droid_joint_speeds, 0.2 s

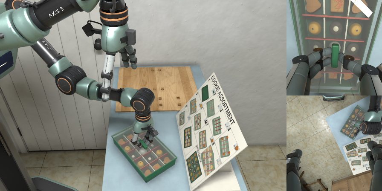R joints 108 -21 10 7 -116 -67, 624 -11 1379, 0 0 -100, 0 100 0, 126, tips 0 -75 146, 12 74 147, -12 74 147. L joints 40 -6 56 -5 -96 59, 616 179 919, 0 0 -100, -56 -83 0, 9, tips 0 14 145, 12 -11 146, -12 -11 146. Torso joints 830. Base. Camera 864 -478 1741, -27 73 -63, 94 35 0

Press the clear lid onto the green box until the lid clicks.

[-0.01, 0.00, 0.02, 0.00, -0.01, 0.00, 0.00, 0.000, 0.000, 0.000, 0.000, 0.000, 0.000, 0.000, 0.000, 0.000, 0.00, 0.01, -0.01, 0.00, 0.00, 0.00, 1.00, 0.000, 0.000, 0.000, 0.000, 0.000, 0.000, 0.000, 0.000, 0.000, 0.000, 0.000, 0.000, 0.00]
